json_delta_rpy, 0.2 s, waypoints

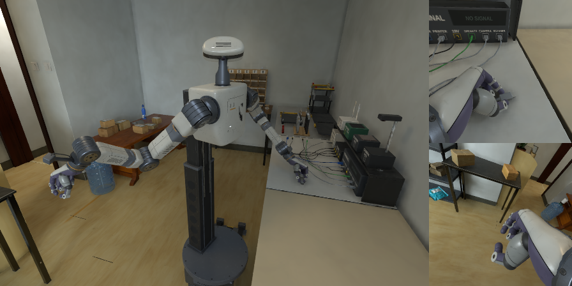R -191 -692 242, 5 -33 -94, -99 -13 0, 11, tips 17 28 106, 17 66 108, 7 43 74, -10 40 66, -21 39 59. L 416 310 15, 29 -54 -79, -87 -49 1, 4, tips 15 -33 124, 15 -60 125, 7 -44 74, -10 -40 65, -21 -39 59. Base. Camera 637 -883 719, -54 75 -39, 81 58 -1

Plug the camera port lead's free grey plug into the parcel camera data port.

{"right": {"position": {"x": 0.1, "y": 0.0, "z": 0.1}, "rotation": {"roll": 0.0, "pitch": 0.1, "yaw": -0.2}, "thumb": {"thumb_x": 0.1, "thumb_y": -0.4, "thumb_z": 0.1}, "index": {"index_x": 0.3, "index_y": 0.5, "index_z": 0.2}, "middle": {"middle_x": 0.0, "middle_y": 0.1, "middle_z": 0.2}, "ring": {"ring_x": 0.0, "ring_y": 0.1, "ring_z": -0.5}, "little": {"little_x": 0.4, "little_y": 0.0, "little_z": -0.1}}, "left": {"position": {"x": 0.0, "y": 0.0, "z": 1.0}, "grip": 0.00, "thumb": {"thumb_x": 1.0, "thumb_y": -14.0, "thumb_z": -4.6}, "index": {"index_x": 2.0, "index_y": 12.8, "index_z": -4.5}, "middle": {"middle_x": 0.0, "middle_y": -0.4, "middle_z": -2.5}, "ring": {"ring_x": 0.0, "ring_y": 0.0, "ring_z": -2.5}, "little": {"little_x": 0.6, "little_y": 0.0, "little_z": -2.5}}, "base": {"forward": -0.1, "left": 0.2, "turn_left": 0.0}}
